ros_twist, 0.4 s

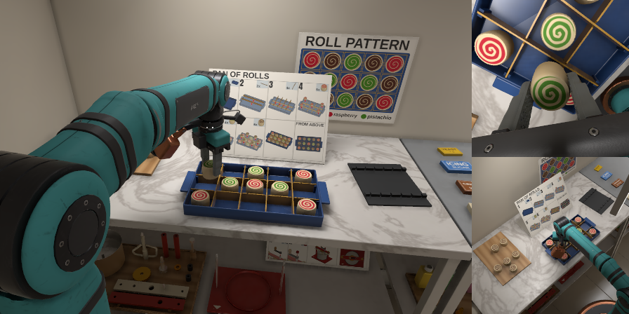R 608 -100 102, 1 0 -100, -74 -67 -1, 43. Base. Camera -149 -205 599, 85 4 -52, 6 -100 2

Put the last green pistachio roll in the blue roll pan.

twist: {linear: {x: -0.101, y: -0.202, z: -0.005}, angular: {x: 0.01, y: 0.01, z: -0.02}}
gripper: {position: 0.040}
cmd_vel: {linear: {x: 0.000, y: 0.000}, angular: {z: 0.000}}
